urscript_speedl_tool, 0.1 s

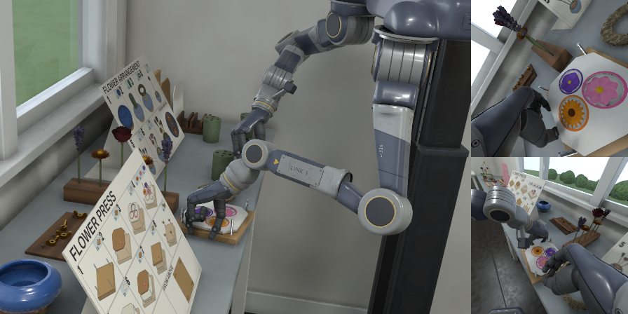R 98 593 1473, 22 88 -42, -89 0 -46, 3, tips 15 38 124, 24 56 125, 6 55 125, -10 40 66, -22 39 60. L -17 708 1300, -6 98 -20, 95 0 -30, 21, tips 15 -21 124, 15 -72 125, 6 -44 67, -10 -41 60, -21 -40 54. Base. Camera 730, 3 37 93, 100 -9 0

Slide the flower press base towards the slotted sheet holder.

speedl(in_tool([-0.004, -0.002, -0.002, 0.00, 0.00, 0.00]), a=5) # right
rq_move(249) # right
set_thumb([0.000, 0.000, 0.000]) # right
set_index([0.000, 0.000, 0.000]) # right
set_middle([0.000, 0.000, 0.000]) # right
set_ring([0.000, 0.000, 0.000]) # right
set_little([0.000, 0.000, 0.000]) # right
speedl(in_tool([-0.026, -0.001, -0.050, 0.00, 0.11, 0.10]), a=5) # left
rq_move(214) # left
set_thumb([0.000, 0.000, 0.000]) # left
set_index([0.000, 0.000, 0.000]) # left
set_middle([0.000, 0.000, 0.000]) # left
set_ring([0.000, 0.000, 0.000]) # left
set_little([-0.004, -0.001, 0.009]) # left
set_base([0.000, 0.000, 0.00])
